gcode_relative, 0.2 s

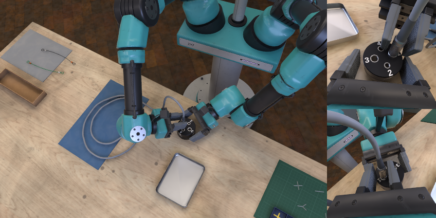R 601 -20 73, -59 74 -32, 78 63 0, 26. L 598 4 26, 71 -59 -38, -64 -77 0, 84. Camera 983 164 979, -39 -26 -88, -42 91 -8

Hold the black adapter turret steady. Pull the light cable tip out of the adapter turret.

T1 G91 G1 X15.8 Y-19.1 Z6.8
T2 G91 G1 X-19.1 Y15.4 Z6.6
